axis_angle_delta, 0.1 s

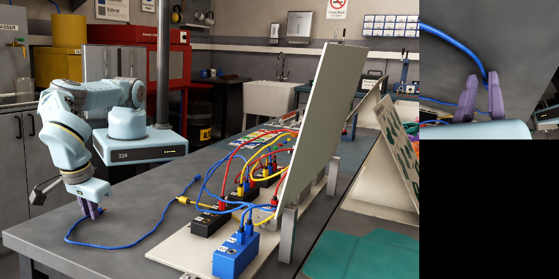R 683 -242 19, -12 21 -97, -86 -50 0, 18. Camera 1506 -349 393, -87 43 -24, 43 90 4

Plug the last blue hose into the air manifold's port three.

position: 0.0 0.0 0.0; rotation: 0.00 0.00 1.00 0.5; gripper: 0.0
